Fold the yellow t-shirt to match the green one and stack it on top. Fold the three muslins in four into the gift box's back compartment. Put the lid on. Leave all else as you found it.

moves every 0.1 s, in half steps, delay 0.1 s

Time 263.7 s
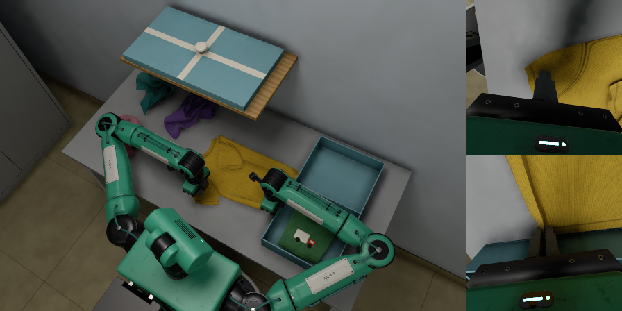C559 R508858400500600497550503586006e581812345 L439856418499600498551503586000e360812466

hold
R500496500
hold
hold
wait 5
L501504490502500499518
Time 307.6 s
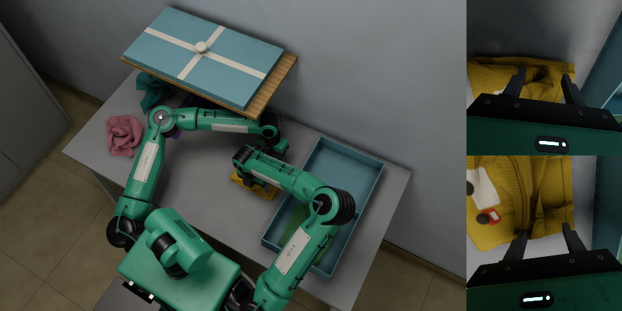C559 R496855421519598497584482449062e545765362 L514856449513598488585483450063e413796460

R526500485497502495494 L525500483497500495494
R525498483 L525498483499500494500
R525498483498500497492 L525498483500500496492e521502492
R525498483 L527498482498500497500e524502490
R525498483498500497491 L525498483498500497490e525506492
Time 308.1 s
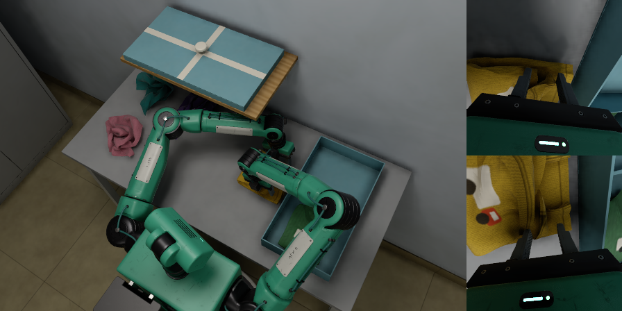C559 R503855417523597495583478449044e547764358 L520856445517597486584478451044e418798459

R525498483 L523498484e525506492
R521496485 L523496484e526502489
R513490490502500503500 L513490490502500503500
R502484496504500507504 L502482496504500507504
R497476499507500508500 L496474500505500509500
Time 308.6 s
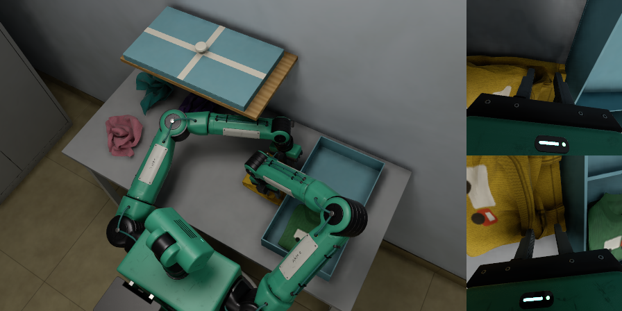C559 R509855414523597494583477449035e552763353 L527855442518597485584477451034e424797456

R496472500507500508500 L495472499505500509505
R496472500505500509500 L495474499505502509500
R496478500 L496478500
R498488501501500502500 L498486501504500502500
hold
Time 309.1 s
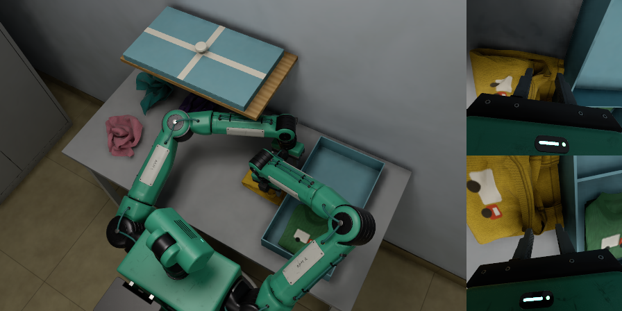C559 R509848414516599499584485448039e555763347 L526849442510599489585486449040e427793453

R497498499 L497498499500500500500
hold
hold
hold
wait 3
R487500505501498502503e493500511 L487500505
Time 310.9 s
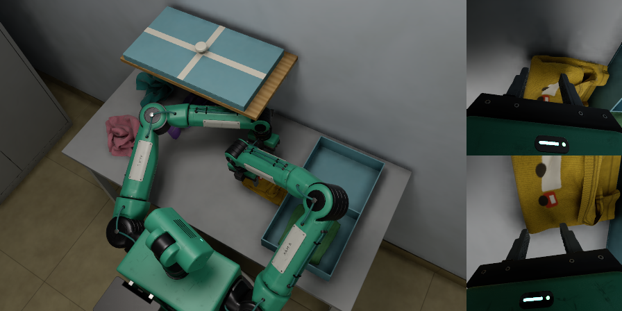C559 R486851428512599501585490449054e540764365 L503852455508599492585489449054e405793461

hold
R502498499
hold
hold
hold
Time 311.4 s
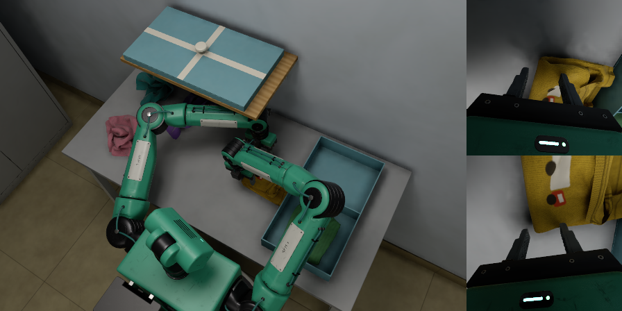C559 R484852429512599501585490449054e539765367 L501852456507599492585489449054e403793462

R501498497 L501498497
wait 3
R501502502500504500500 L504504500500504500500
R502506503502508499497 L509508499498508501497
R502510503502510499500 L509510499498510501500
R501512502502510499500 L506512499499510498500
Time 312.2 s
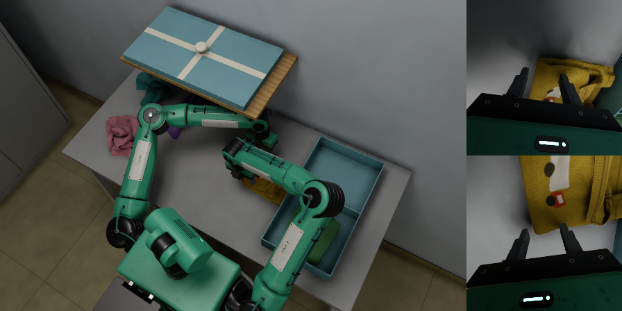C559 R484853429512599501584490446053e538765367 L502853456507599491584489447051e405794462

R502514499500508500500 L505512497499508498500
R501516497 L503516498500504500500e509506499
R501520497 L502520496
R500520496e496504509 L502520496
R498512497e494502506 L501512497
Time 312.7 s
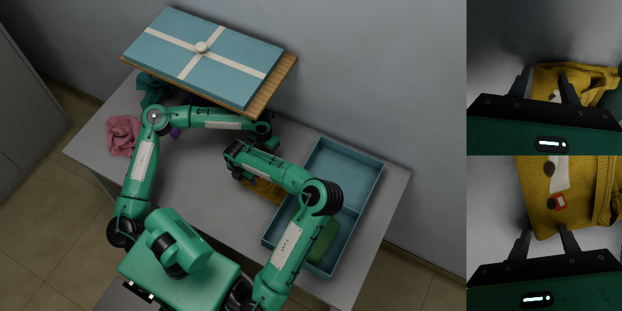C559 R485857430512599500581490442051e538766369 L504858456506599490581489442051e407796462

R499504498e498502504
Re502504503
L499498498
hold
L499500498
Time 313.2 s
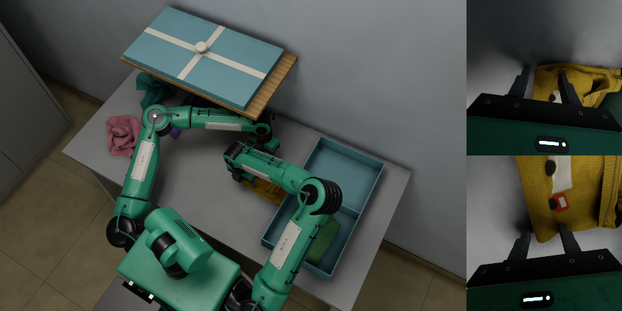C559 R485859430512599500581490442051e537766370 L504860456506599490581489442051e407797462

R499502498 L499502498
L499504498
R501504497 L500506500
R501504497
L499504498
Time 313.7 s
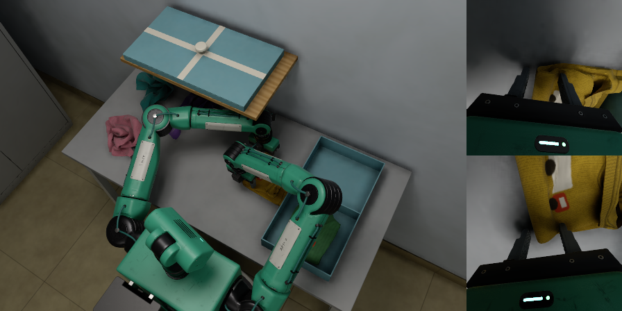C559 R485860429513599500581490442051e537766370 L504861456507599490581489442051e407798462

R499502498
L499502498
R500502500
R500502500 L499504498
R499502498
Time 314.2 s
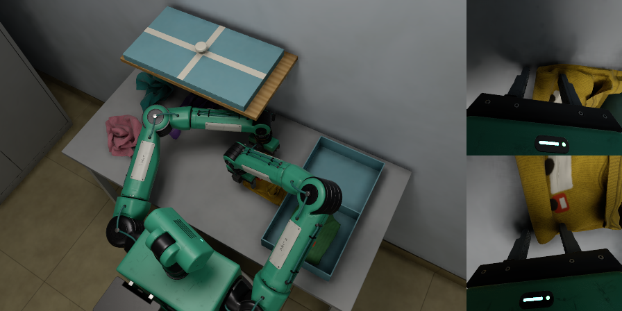C559 R485860429513599500581490442051e537767370 L504861456507599490581488442051e407798462

R499502498
L499504498
R499504498502500499491 L499506498501500502491
L497504499
hold
R498504501
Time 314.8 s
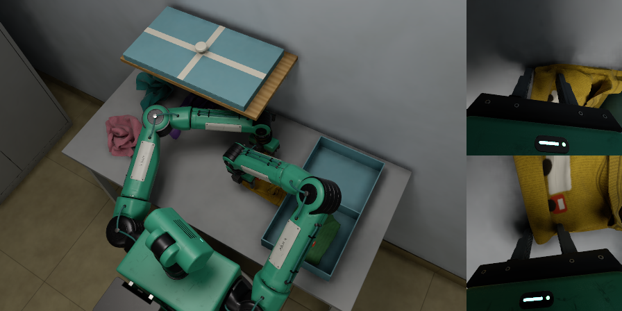C559 R485861429514599501581489442043e537766370 L504861455507599490581488442043e407798462

R498502501499500503493 L498506501501500502493
hold
L496506500501500502497
R497504499
R497504499500500500490 L497504502501500502494
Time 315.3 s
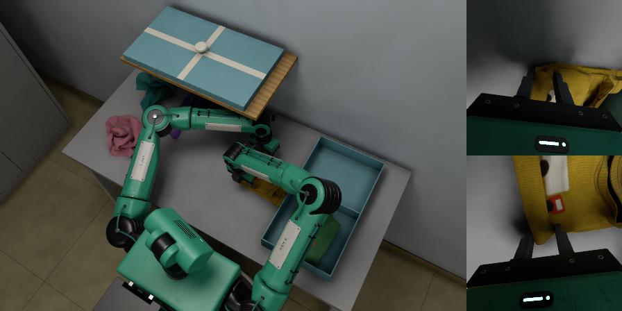C559 R485860429513599500581489442036e537767371 L504861455507599490581488442034e407798463

R497504499500500500490
R498504501501500502494 L497506499501500502490
L497506499501500502490
R497504499501500502490 L496506500501500502494
R497504499501500502490
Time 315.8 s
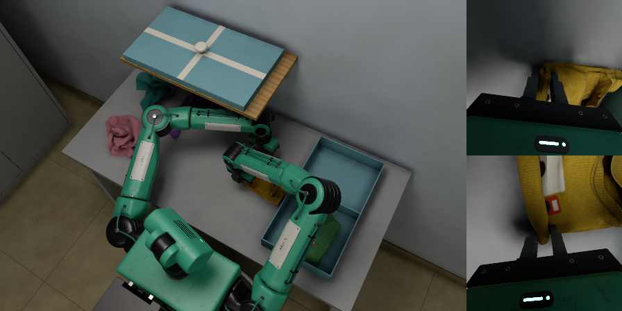C559 R484860430513599500580489442022e537767371 L504861456507599490581488442020e406798463

R497504499500500500493 L495506503499500503492
R497504499500500500493 L497506502499500503492
R498504501501500502495 L498506501501500502495
R500504500501500502495 L497506499501500502495
R499504498500500500495
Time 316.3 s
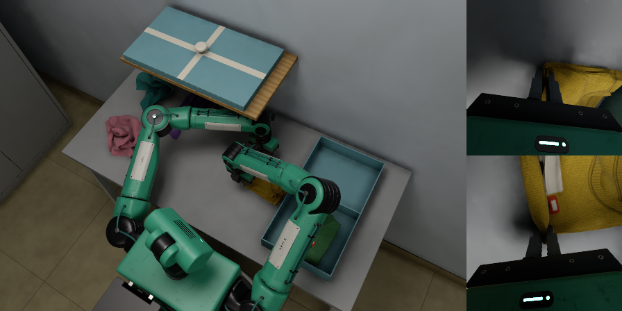C559 R484860430513599501580490441009e537767371 L503861456507599489581488442008e406798463

R499504498500500500495
L498504501
hold
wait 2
R495496496499498503500 L493498500503498501500
R492486493499494503500 L486488496503494501500
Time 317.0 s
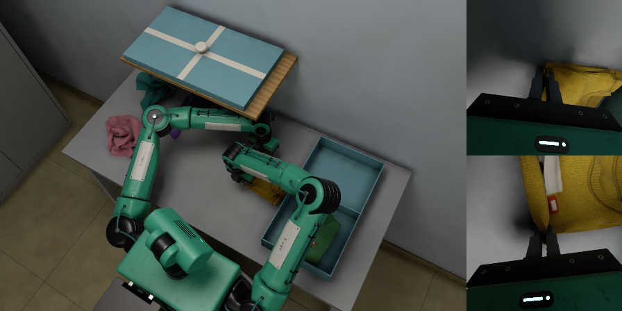C559 R484860430514599501580490441008e537766371 L503861456506599489581488442008e406798463

R488476488500492500500 L480476493500492500500
R485466483500490500500 L476466491500490500500
R484468481500488500500 L475466489500488500500
R486476480500486500500 L476474486500486500500
R490482478500482500500 L475482485500482500500
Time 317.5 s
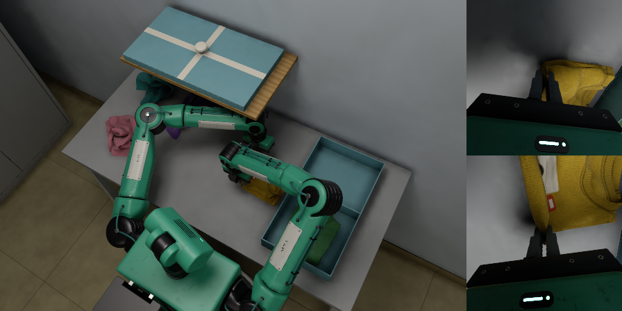C559 R481854427513599502585490448007e537764368 L498855455507599491585489449008e401795463

R495486475500480500500 L475488485500480500500e477484497
R498490473500478500500e511496487 L477490484500478500500
R500492472500478500500 L477490481500478500500
R502492471500478500500 L477492481500478500500
R503494470500478500500 L477494481500478500500
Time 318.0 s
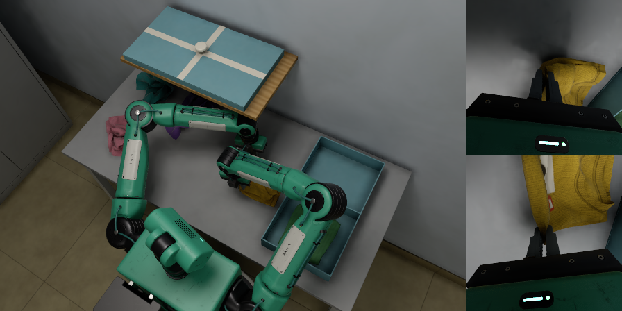C559 R480851421512599504593490465007e540762364 L492851451509599492593489465008e393790462

R506492471500478500500 L479494480500478500500
R506492471500478500500 L481492479501478502500
R504492472500478500500 L480490477499478503500
R504490472500478500500 L481490476498478501500
R505490474500478500500 L481490476500478500500e486482492
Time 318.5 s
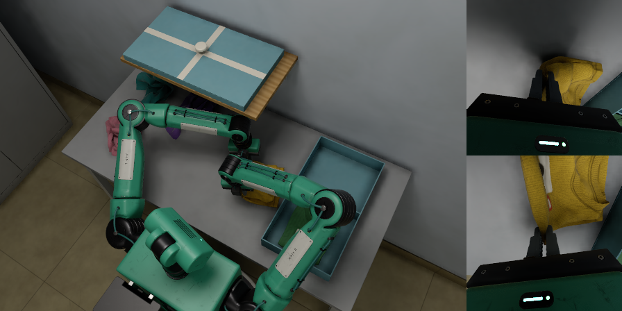C559 R481849413511599507598490485007e545763359 L486850445510599494598489485007e388787461

R504490475499478498500e515500482 L483488475500478500500
R504488475500478500500e515498482 L484488472500478500500
R504486475500478500500 L484488472500478500500
R505486474500478500500 L484488472500478500500
R505488474498480501500 L484486472500480500500
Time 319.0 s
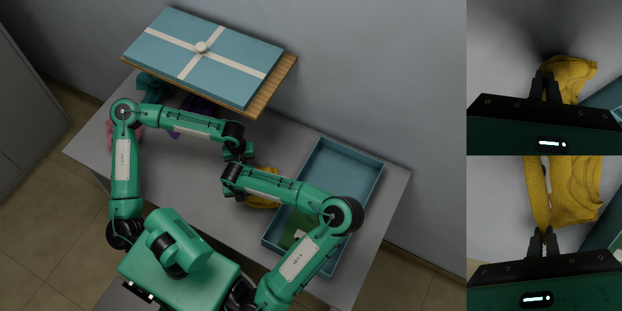C559 R482846407510599509599490505007e550762353 L481847439511599496599489506007e384782459

R506486475498480501500 L482484473500478500500
R506486475500478500500 L484484472500478500500
R509484476500478500500 L484484472500478500500
R510482478500478500500 L484482472500478500500e492476486
R510482482500478500500 L485480474500478500500e493474483
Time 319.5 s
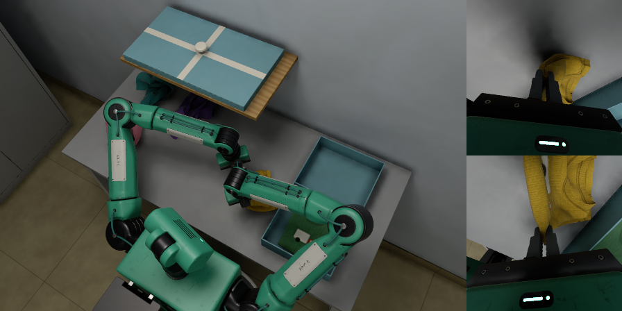C559 R484842400507599510596490525007e556764348 L477843432512599498596489526007e381777457

R512480484500478500500 L486480476501478502500
R514478485500478500500 L486480476501478502500
R516478488500478500500 L487476478500478500500
R516474488499478498500e515504475 L490472476500478500500
R517468490499478498500 L492468475500478500500
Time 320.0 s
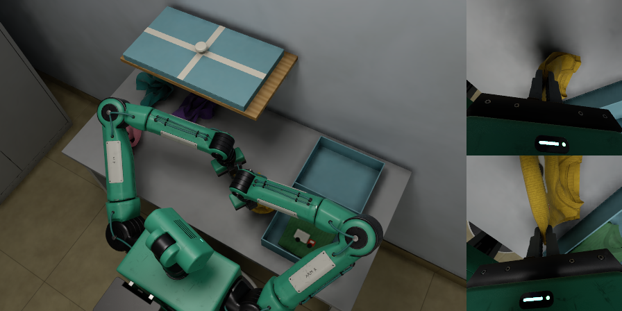C559 R488837397505599512589490544007e562767341 L473838426512599501589489545007e378771452

R517466490502478499500 L493466472500480500500
R517464490500478500500 L496464473498478501500e501470478
R517462490500478500500 L500462472498478501500e505468476
R518460492500478500500 L501460474500478500500e505470476
R520460491500478500500 L502460476500478500500e507472477
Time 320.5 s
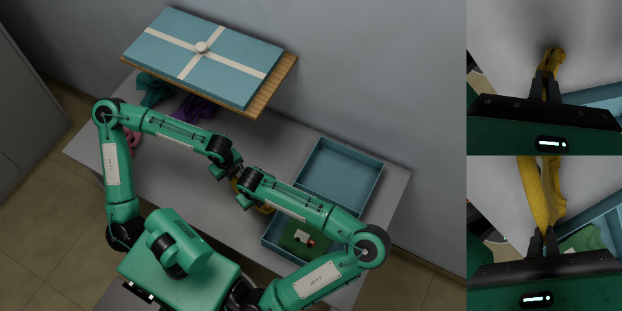C559 R493828394503599512578490562007e566768334 L472829419511599503578489562007e378763447

R520460491500478500500 L506460478500478500500
R520462491500480500500 L508460482500480500500
R520462491500484500500 L509462483500482500500
R523462491500486500500 L512462484500486500500
R523464491502488499500 L513462483500490500500e513480479
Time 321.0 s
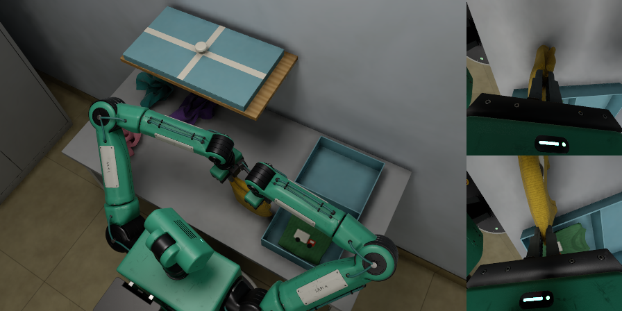C559 R499818392500599513565490575007e570771327 L474819413510599505564489576007e380756440

R523464491501490497500 L515464482500490500500e515478478
R524462490499490498500 L516464484502488499500e517480478
R525462492500490500500 L518462483500490500500e521482481
R528464493500490500500 L522462482500490500500e523484480
R526464494500490500500 L522464482500490500500e525484479
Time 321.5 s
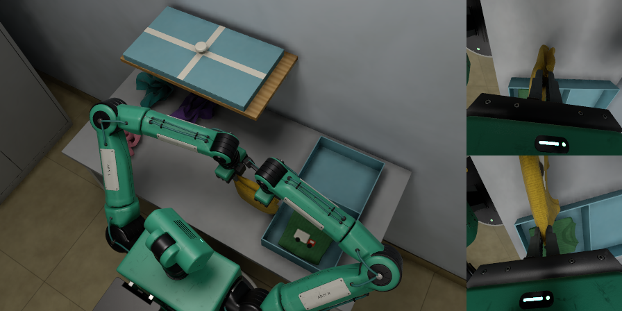C559 R506808390499599513557490581007e573772322 L479809409510599506557489582007e384750434

R524466493500490500500 L520466483500490500500
R520472495500492500500 L515472486500492500500
R514480496 L511480491
R505490497499498498500 L504490495501498497500
R499496498 L499496498501498497500
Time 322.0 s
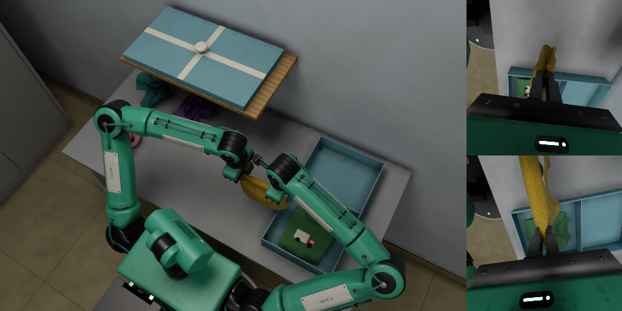C559 R512800389498599513551490585007e574774318 L484801405509599507551490586007e390746429

hold
hold
hold
hold
R496498500
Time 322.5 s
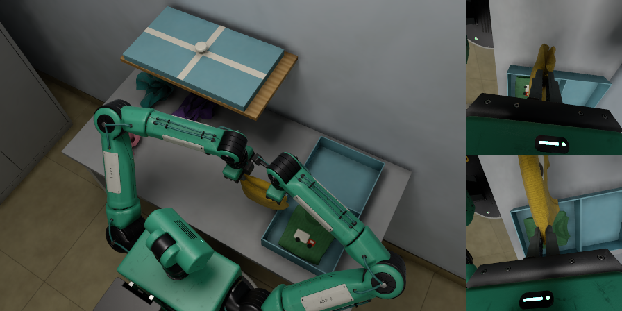C559 R512800388498599512551490586007e574774318 L484801405510599507550489586007e390746429

Re499496498 L496500500
hold
R496500498
hold
R497498499
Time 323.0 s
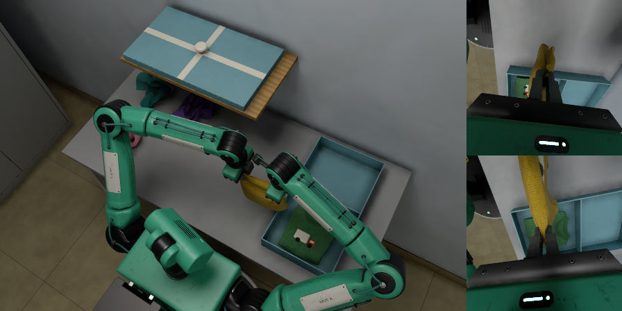C559 R512800389498599512551490586007e574773318 L484801405510599507550489586007e390746429

hold
L497498499
hold
hold
hold
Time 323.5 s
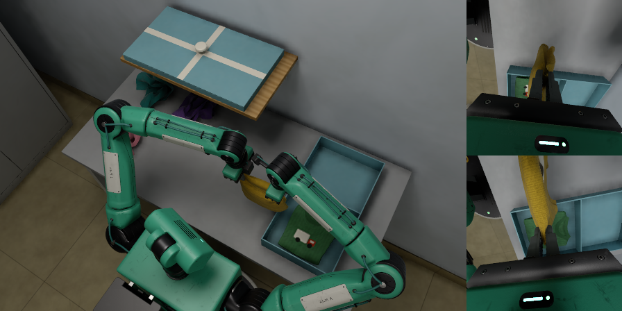C559 R512800389498599512551490586007e574773318 L484801405510599507550489586007e390746429

hold
hold
hold
hold
R504496495 L505496497
R514494492 L514494492
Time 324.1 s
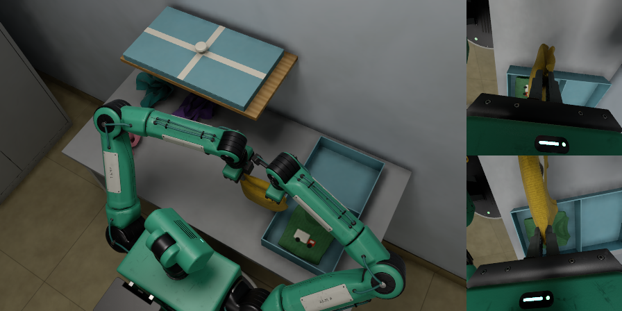C559 R512800389498599512551490586007e574773318 L484801405510599507550489586007e390746429

R526492489 L525492488
R532492488 L533492485e536496486
R536492486503498501500 L537492488e539494484
R539492487 L539492487e540496486
R540492488 L539492487e541500487
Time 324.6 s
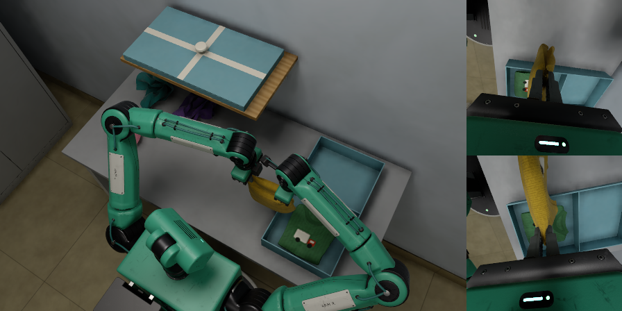C559 R519798386498599513550490586007e577776313 L492799403509599507550489586007e397745426

R538494489 L538494489e541502487
R536494490 L539494491e541504487
R537494492 L539494491e541504487
R537496492 L537496492e540504488
R540498493 L537498492
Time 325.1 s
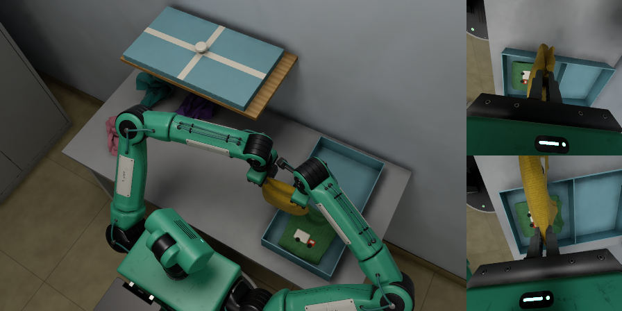C559 R531797383497599514550490586007e579781307 L503798400509599507550489586007e408745423

R540498493 L538498494
R541498495 L541498495
R544498495 L545498497
R547500498e506514483 L547500498e547512482
R548500500e504512484 L548502500e548512479
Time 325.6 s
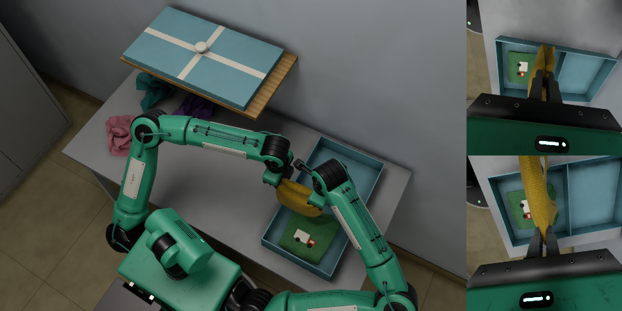C559 R543797382497599513550490586007e582786302 L515798399509599507550489586007e419747420

R548500500 L548502500
R545502502 L545502502
R542504505 L541504504
R535504505 L534506503
R527506503 L527506503
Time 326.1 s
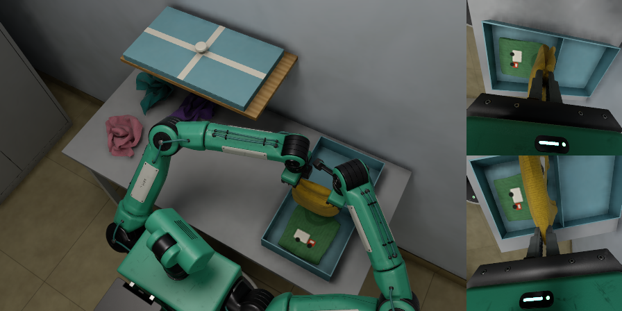C559 R556798382497599513550490586007e583789299 L528799399509599507550489586007e432752415

R517510502 L518508503
R509514504 L512514505
R506524506502500499500 L507524505e510508501
R505534504 L505534504e509508504
R503540501 L503542501e510512508
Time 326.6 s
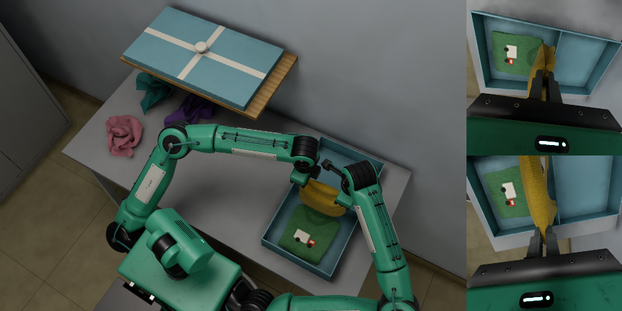C559 R561803384498599514550489586007e584792298 L534803400510599507550489586007e437755414

R503542501 L501544502e509516511
R500536500 L498536501e508512509
R498526501 L498526501
R496512500 L497512499
hold
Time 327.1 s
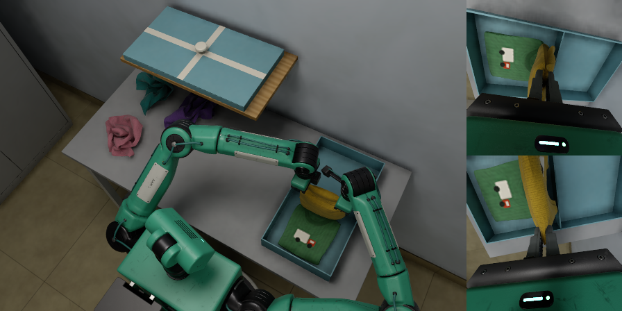C559 R563813384498599514550489586007e585797295 L535814401510599507550489586007e438757417

hold
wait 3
R497496499
hold
hold
hold
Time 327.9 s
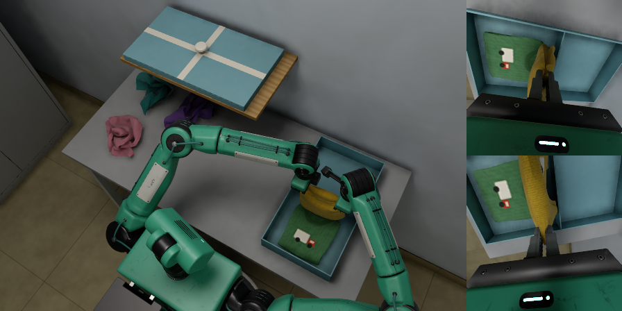C559 R562813384498599514550489586007e585797295 L535814401510599507550489586007e438757417

R495504496 L494504497
R493510492 L492510493
R492516486498500501500 L490516487
R490520483 L488522484
R487524482 L487524482
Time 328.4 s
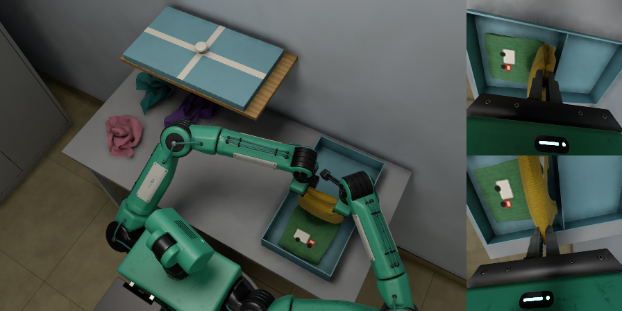C559 R562816382497599513551490586007e586799294 L534817399510599507550489586007e437757417

R486524480 L484524481e499498498
R485524479 L483524480
R484522477 L484522477
R484522477e499512478 L484522477
R484524477e498510476 L485524479
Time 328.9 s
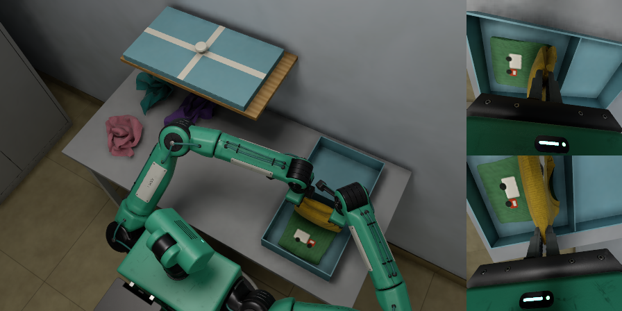C559 R558823377497599513551490586007e586803289 L530824393510599507550489586007e436757418

R485524479 L485524479
R485524479 L485524479
R485524479 L485524479
R485522479 L485524479e503498494
R485524479 L485524479
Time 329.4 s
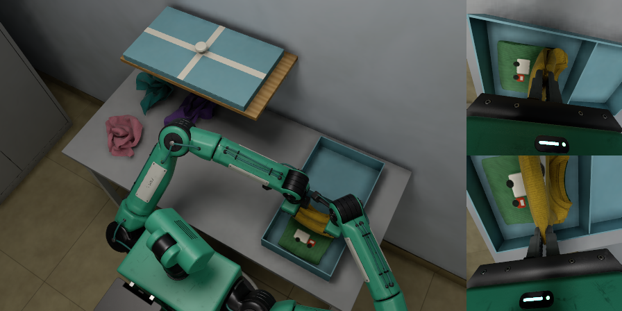C559 R555831371497599513551490586007e586806282 L527832388510599507550489586007e436756417

R485524479 L485524479
R485524479 L486526480
R486524480 L484526481
R486524480 L484524481502500499500
R485524479501500497500 L485524479503500498500
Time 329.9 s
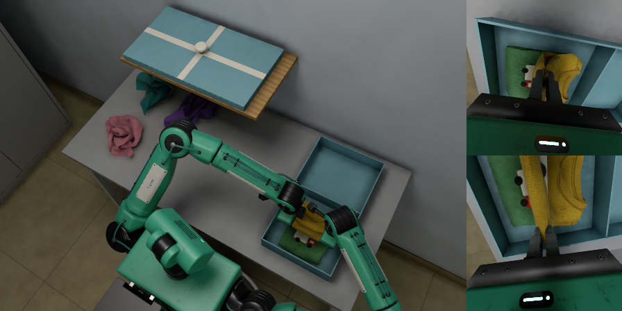C559 R552838366497599513551490586007e585811277 L524839382510599507550489586007e437756416

R485524479 L485524479e506494483
R485524479502500499500 L485524479502500499500
R485524479503500498500 L486524480502500499500
R485524479 L486524480503500498500
R486522480502498499500 L486524480
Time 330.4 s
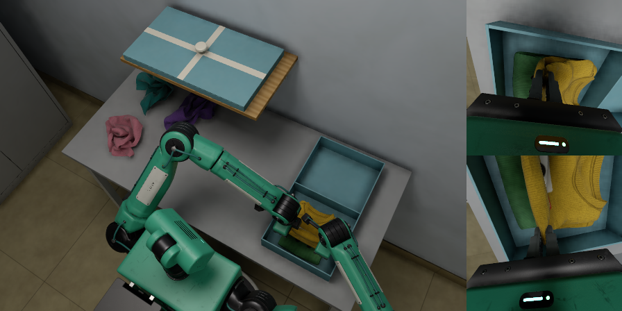C559 R548845360499599515551487585007e584815271 L520846377511599510550486585007e438755413

R486522480502498499500 L485524479502498499500
R486524480502500499500 L486524480501498497500
R487522482502500499500 L487522482502500496500
R489516485502500499500 L489516485502500499500
R491510489 L491512489e508498486
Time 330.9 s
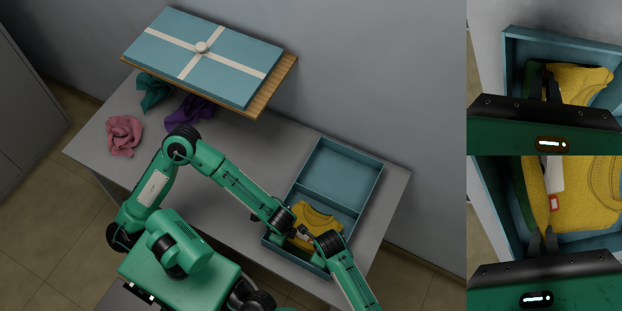C559 R545852355500599517550486585007e581820264 L517853372513598512550483585007e440754409

R494506494 Le506498490
hold
hold
hold
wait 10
R500498500500500500505 L497498499500500500505
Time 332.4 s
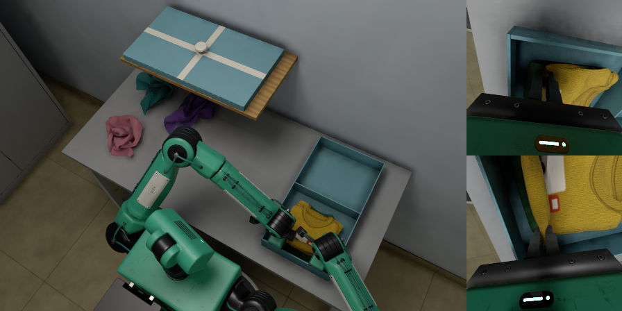C559 R545853354500599517551485585007e581821263 L517854371512599512550484585007e441754408

R500496500498500501513 L500496500498500501513
R498496501 L500496500497500502500
R498494501496500500506 L498494501496500500506
R498492501 L498492501496500500500
R498490501498500501506 L498490501498500501506
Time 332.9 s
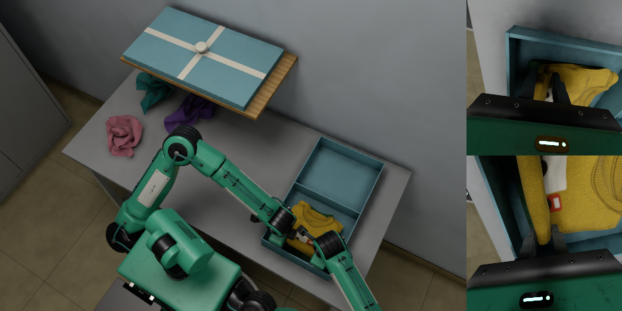C559 R545852354499599515551488585026e581820264 L517853371511599509550486586026e440754409

R498488501498500501500 L498490501498500501500
R499488498 L499488498498500501500
R497492499
hold
hold
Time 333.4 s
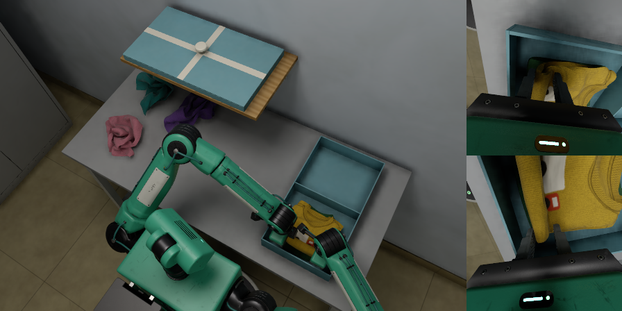C559 R545850354498599514551489585032e582819265 L517851371510599508550488586032e440755411

hold
R498480501 L498480501
R499462503498500501503 L498462504
R499456503 L496456505
R501460502 L495460503e487492501
R507460496 L492462507e483490503
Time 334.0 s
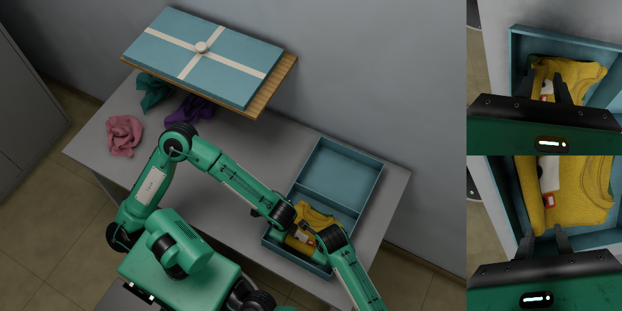C559 R545843355498599513551490586035e582817267 L517844372510599508550488586032e438754412

R514462492 L485462511e479490508
R522464490 L476464514498500501500e473488513
R524470486 L472468516
R516480491 L481482511
L490494503
